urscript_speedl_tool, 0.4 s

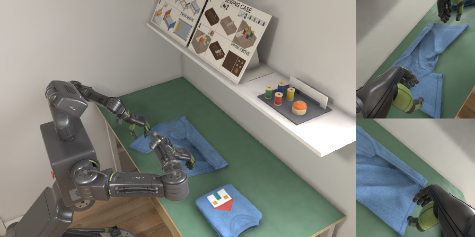R -48 1181 1240, 2 100 2, 90 -2 43, 38, tips 15 20 124, 21 73 125, 4 73 125, -12 74 122, -28 75 109. L -262 1180 1480, 1 100 0, -99 1 -13, 37, tips 15 -20 124, 21 -72 125, 4 -73 125, -12 -73 122, -27 -75 110. Base. Camera 1239, -3 59 81, 100 6 0

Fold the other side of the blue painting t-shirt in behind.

speedl(in_tool([0.009, -0.059, 0.054, 0.02, 0.00, 0.00]), a=5) # right
rq_move(155) # right
set_thumb([0.000, 0.000, 0.000]) # right
set_index([0.000, 0.000, 0.000]) # right
set_middle([0.000, 0.000, 0.000]) # right
set_ring([0.000, 0.000, 0.000]) # right
set_little([0.000, 0.000, 0.000]) # right
speedl(in_tool([0.023, 0.058, 0.055, 0.00, 0.00, 0.14]), a=5) # left
rq_move(156) # left
set_thumb([0.000, 0.000, 0.000]) # left
set_index([0.000, 0.000, 0.000]) # left
set_middle([0.000, 0.000, 0.000]) # left
set_ring([0.000, 0.000, 0.000]) # left
set_little([0.000, 0.000, 0.000]) # left
set_base([0.000, 0.000, 0.000])
